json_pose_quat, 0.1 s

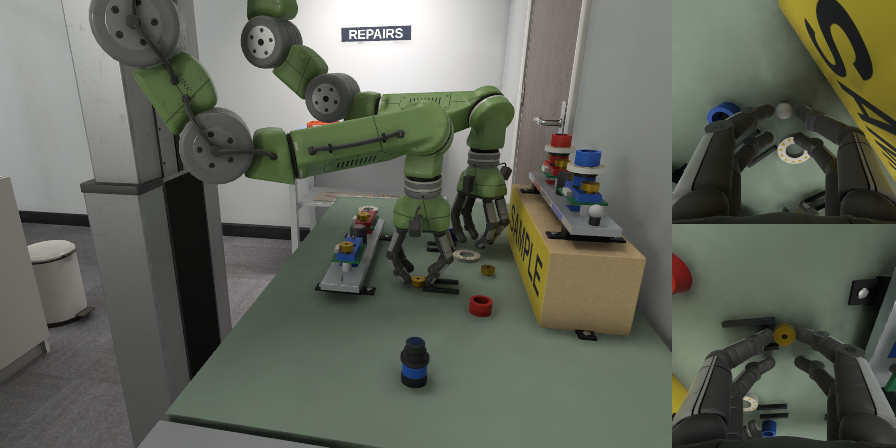R 391 -26 21, 1 12 -99, -100 6 0, 22, tips 18 -18 147, 18 20 147, -18 20 147, -18 -19 146. L 497 149 27, 0 0 -100, 75 -66 0, 22, tips 18 19 147, 18 -19 147, -18 -20 147, -18 20 146. Base. Camera 414 -778 366, -21 92 -33, 98 22 -2
{"right": {"position": [0.391, -0.026, 0.021], "rotation": [0.045, -0.684, 0.727, 0.042], "gripper": 0.022, "thumb": [0.018, -0.018, 0.147], "index": [0.018, 0.020, 0.147], "middle": [-0.018, 0.020, 0.147], "ring": [-0.018, -0.019, 0.146]}, "left": {"position": [0.497, 0.149, 0.027], "rotation": [0.001, 0.911, 0.412, 0.001], "gripper": 0.022, "thumb": [0.018, 0.019, 0.147], "index": [0.018, -0.019, 0.147], "middle": [-0.018, -0.020, 0.147], "ring": [-0.018, 0.020, 0.146]}, "base": [0.000, 0.000, 0.000]}

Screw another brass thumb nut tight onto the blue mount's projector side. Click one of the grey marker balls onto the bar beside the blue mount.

{"right": {"position": [0.391, -0.025, 0.021], "rotation": [0.046, -0.684, 0.727, 0.042], "gripper": 0.006, "thumb": [0.018, -0.014, 0.145], "index": [0.018, 0.015, 0.145], "middle": [-0.018, 0.015, 0.145], "ring": [-0.018, -0.013, 0.145]}, "left": {"position": [0.497, 0.150, 0.027], "rotation": [0.001, 0.912, 0.411, 0.002], "gripper": 0.013, "thumb": [0.018, 0.015, 0.147], "index": [0.018, -0.014, 0.147], "middle": [-0.018, -0.015, 0.147], "ring": [-0.018, 0.015, 0.146]}}
